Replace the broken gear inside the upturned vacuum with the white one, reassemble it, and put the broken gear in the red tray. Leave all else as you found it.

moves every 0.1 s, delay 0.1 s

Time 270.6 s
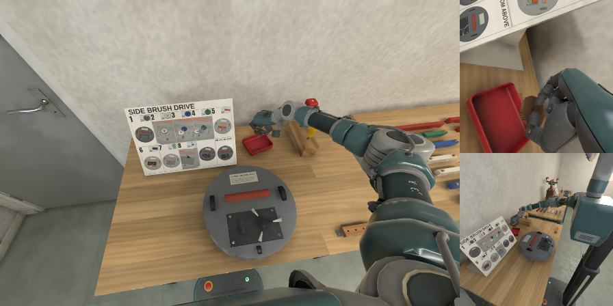C554 R538656390504598517414494551003t518533606i518559608m506544566r490542558l479541553e589579302

R497537499i501495498e479523502
R498529499i501496498m500501499r500500499l500500499e482520501
R499519498t500502499
R500510498
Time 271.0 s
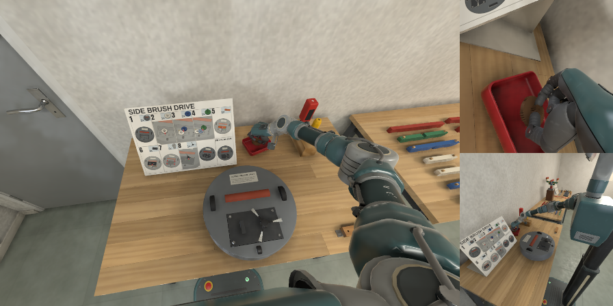C554 R537672390504598518414494551003t518533606i518559608m506544566r490542558l479541553e581589303

R500504498m500500501r500500501l500500501
hold
hold
hold
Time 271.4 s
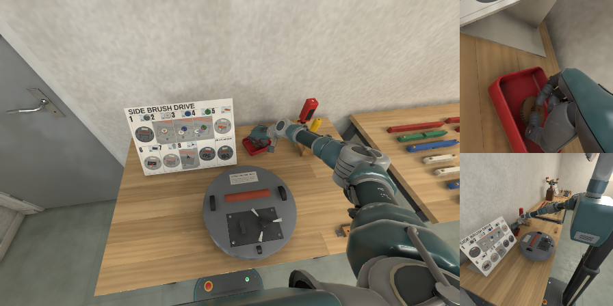C554 R537675390504598518414494551003t518533606i519559608m506545566r490542559l478541553e580591302

hold
R498498498
hold
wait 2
Rt500501499i500498499
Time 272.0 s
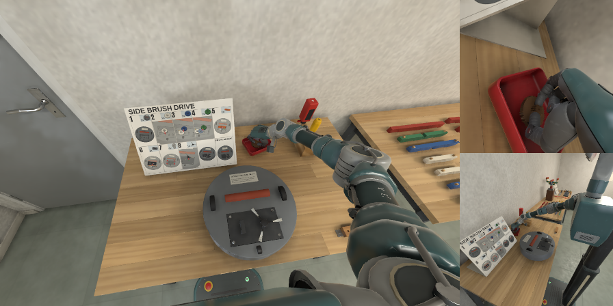C554 R537675390504598518414494551003t518533606i519558608m506545566r490542559l478541553e580591302

Rt500500499i500499500
Rt500499500i500501500
Rt500498500i500502500
Rt500497500i500503499
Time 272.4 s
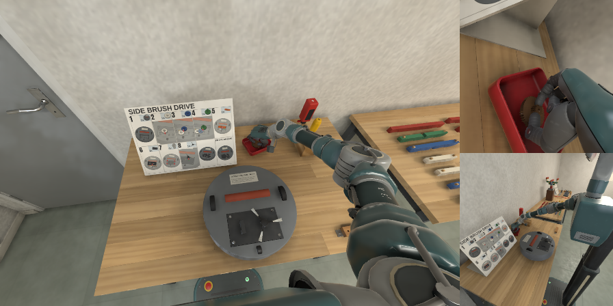C554 R537675390504598518414494551005t518532606i518560608m506545566r490542559l478541553e580591302

Rt500496501i500503500
Rt500498500i500504500m500499502r500500502l500500501
Ri499503500m500499505r500498503l501498503
R499495499m500500506r500498504
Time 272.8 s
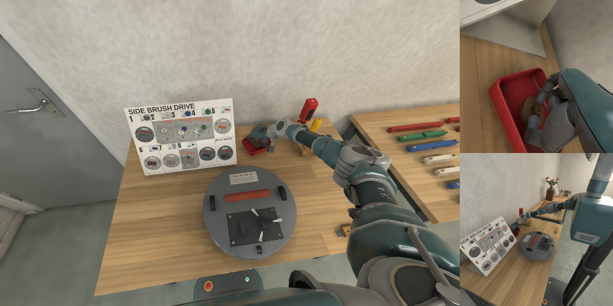C554 R537675390504598518414494551010t518529607i518564608m506544567r490542560l478541554e580591302

R499490499m500500505r500498504l500500502
R499483498m500500503l500500502
R499476498m500500502r500500502
R499469495t499494501i499505500r500500502l500500502
